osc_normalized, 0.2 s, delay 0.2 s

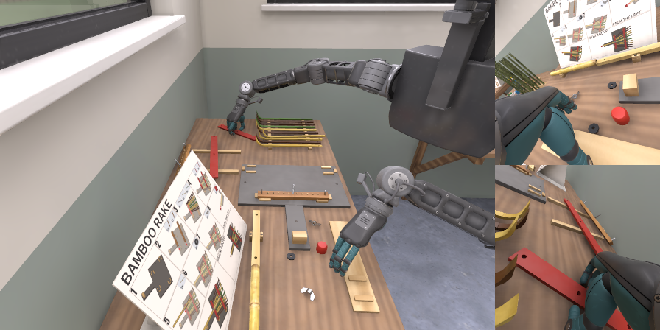R 290 -775 -15, 0 1 -100, 97 22 0, 27, tips 16 18 107, 16 76 108, 6 43 73, -10 41 65. L 548 60 40, 0 0 -100, -100 0 0, 96, tips 15 12 123, 21 -106 124, 4 -106 125, -13 -107 122. Base. Camera 1080 314 650, -52 -66 -54, -79 62 0

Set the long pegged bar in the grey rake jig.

[0.003, -0.001, 0.059, 0.000, 0.000, 0.000, 0.44, 0.000, 0.000, 0.000, 0.000, 0.000, 0.000, 0.000, 0.000, 0.000, 0.000, 0.000, 0.000, 0.000, 0.000, 0.000, 0.000, 0.000, 0.000, -1.00, 0.000, 0.000, 0.000, 0.000, 0.000, 0.000, 0.000, 0.000, 0.000, 0.000, 0.000, 0.000, 0.000, 0.000, 0.000]
